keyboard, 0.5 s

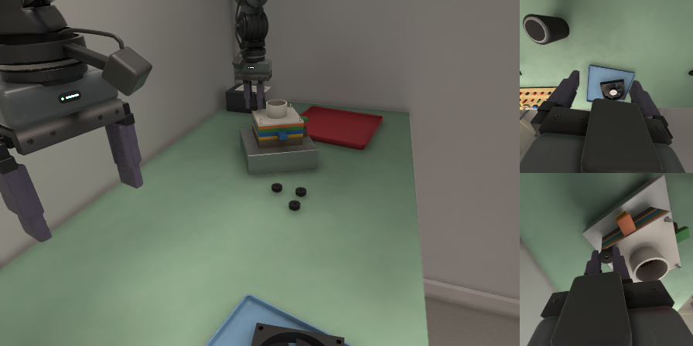R -21 301 933, 0 100 0, 97 0 -23, 24. L -178 185 280, 0 100 0, 53 0 85, 94. Base. Camera 453, -1 50 87, 100 2 0

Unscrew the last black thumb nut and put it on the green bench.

R> e1 z15
